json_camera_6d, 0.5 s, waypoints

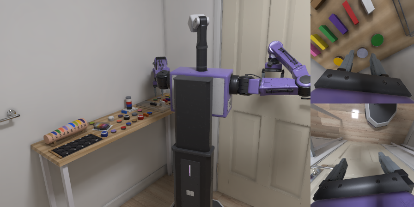R 721 -129 1710, 5 94 33, -90 -10 42, 94. L 32 -79 2398, 5 94 33, -100 6 -3, 48. Base. Camera 756, -5 -94 -33
{"right": {"position": [0.721, -0.129, 1.710], "rotation": [-0.428, 0.319, -0.846, -0.903, -0.100, 0.419], "gripper": 0.094}, "left": {"position": [0.032, -0.079, 2.398], "rotation": [0.053, 0.326, -0.944, -0.997, 0.063, -0.034], "gripper": 0.048}, "base": [0.000, 0.000, 0.000]}

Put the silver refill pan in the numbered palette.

{"right": {"position": [0.721, -0.129, 1.710], "rotation": [-0.428, 0.319, -0.846, -0.903, -0.099, 0.419], "gripper": 0.094}, "left": {"position": [0.033, -0.061, 2.405], "rotation": [0.053, 0.326, -0.944, -0.997, 0.064, -0.034], "gripper": 0.048}, "base": [0.000, 0.000, -0.001]}
